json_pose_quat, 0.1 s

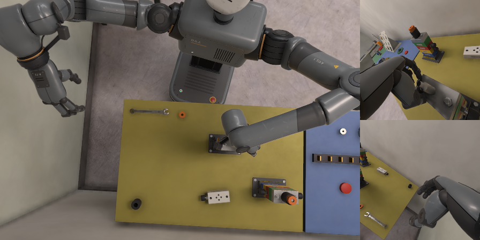R 449 -334 472, -6 16 -98, 94 33 0, 61, tips 17 8 124, 27 85 125, 6 86 124, -13 40 66. L 436 220 182, 0 0 -100, -30 -95 0, 8, tips 17 -29 108, 25 -63 109, 6 -44 75, -13 -40 67. Base. Camera 494 -20 1126, -9 -3 -100, -28 96 0
{"right": {"position": [0.449, -0.334, 0.472], "rotation": [0.071, -0.575, -0.813, -0.049], "gripper": 0.061, "thumb": [0.017, 0.008, 0.124], "index": [0.027, 0.085, 0.125], "middle": [0.006, 0.086, 0.124], "ring": [-0.013, 0.040, 0.066]}, "left": {"position": [0.436, 0.220, 0.182], "rotation": [0.001, 0.988, -0.154, -0.002], "gripper": 0.008, "thumb": [0.017, -0.029, 0.108], "index": [0.025, -0.063, 0.109], "middle": [0.006, -0.044, 0.075], "ring": [-0.013, -0.040, 0.067]}, "base": [0.000, 0.000, 0.000]}

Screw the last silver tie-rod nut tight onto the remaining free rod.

{"right": {"gripper": 0.060, "thumb": [0.017, 0.009, 0.124], "index": [0.027, 0.086, 0.125]}, "left": {"position": [0.436, 0.220, 0.183], "rotation": [0.001, 0.988, -0.153, -0.002], "gripper": 0.007, "thumb": [0.017, -0.030, 0.108], "index": [0.025, -0.062, 0.109], "middle": [0.006, -0.044, 0.074]}}
